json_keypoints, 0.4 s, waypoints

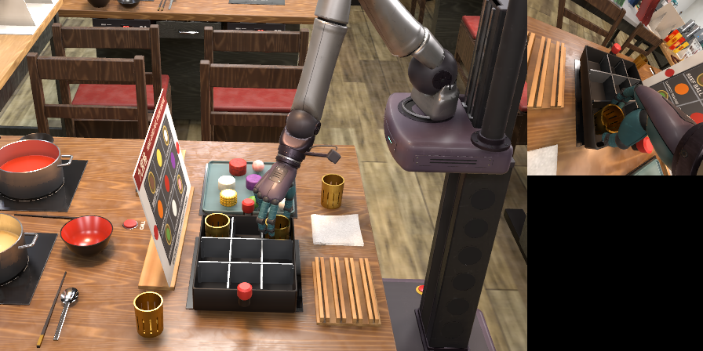R 425 250 82, 0 1 -100, 57 82 1, 59, tips 15 9 124, 24 83 126, 7 83 125, -10 43 56, -22 42 51. Base. Camera 473 1589 1060, -1 -84 -54, -100 -1 3
{"arm": {"points": [424.9, 248.3, 201.5, 402.5, 217.0, 81.1, 447.4, 282.4, 81.9], "thumb": [14.8, 8.9, 124.2], "index": [24.0, 83.1, 125.7], "middle": [6.6, 83.2, 125.2], "ring": [-9.9, 43.0, 56.2], "little": [-21.9, 42.1, 50.7]}, "base": [0.0, 0.0, 0.000]}

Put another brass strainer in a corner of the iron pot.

{"arm": {"points": [424.1, 247.3, 207.2, 399.5, 212.8, 86.8, 448.8, 284.6, 87.6], "thumb": [14.8, 5.5, 124.1], "index": [24.0, 88.3, 125.7], "middle": [6.6, 87.7, 125.2], "ring": [-9.8, 40.6, 63.7], "little": [-21.4, 40.1, 56.7]}}
